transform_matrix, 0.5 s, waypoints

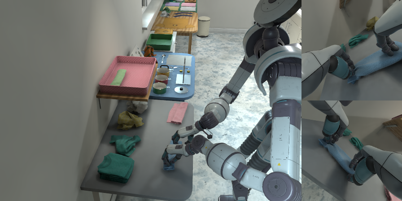R 462 94 766, 21 -5 -98, 97 12 20, 24, tips 21 36 153, 30 80 155, 5 80 154. L 516 252 776, 24 1 -97, -96 12 -24, 0, tips 22 -52 153, 30 -72 154, 5 -65 154. Base. Camera 456 1285 1892, 13 -82 -56, -99 -15 -1
right matrix: -0.112 0.971 0.211 0.462 0.991 0.124 -0.045 0.094 -0.070 0.204 -0.977 0.766; gripper: 0.024; thumb: 0.021 0.036 0.153; index: 0.030 0.080 0.155; middle: 0.005 0.080 0.154
left matrix: -0.112 -0.964 0.243 0.516 -0.993 0.119 0.013 0.252 -0.042 -0.240 -0.970 0.776; gripper: 0.000; thumb: 0.022 -0.052 0.153; index: 0.030 -0.072 0.154; middle: 0.005 -0.065 0.154
base: 0.000 0.000 0.000

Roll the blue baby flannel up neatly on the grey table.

right matrix: -0.123 0.970 0.212 0.462 0.990 0.135 -0.044 0.094 -0.071 0.205 -0.976 0.764; gripper: 0.015; thumb: 0.021 0.040 0.153; index: 0.030 0.075 0.155; middle: 0.006 0.076 0.154
left matrix: -0.112 -0.964 0.242 0.516 -0.993 0.119 0.013 0.252 -0.041 -0.239 -0.970 0.775; thumb: 0.023 -0.059 0.151; index: 0.029 -0.067 0.153; middle: 0.006 -0.063 0.153
